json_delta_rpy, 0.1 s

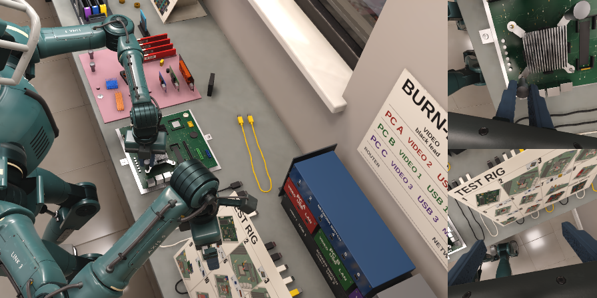R 446 -401 362, 18 -1 -98, -4 -100 0, 110. L 381 -11 76, 0 0 -100, 97 -24 0, 17. Base. Camera 296 -757 1170, 23 55 -80, 96 -25 11

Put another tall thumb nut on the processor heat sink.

{"left": {"position": {"x": -1.2, "y": 0.2, "z": -3.6}, "grip": 0.00}}
